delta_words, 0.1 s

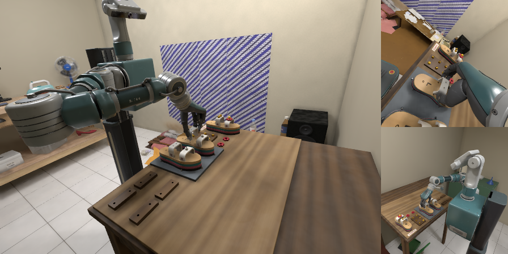R -17 291 644, 1 100 -1, 57 1 82, 43, tips 15 18 124, 24 77 125, 6 77 125, -10 42 56, -22 41 51. Base. Camera 390, -3 39 92, 100 9 0

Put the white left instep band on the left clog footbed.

R left 1 down 3 tipaway 0 close 15t501511498i499493499m500494499r500500500l501499501 B500500500
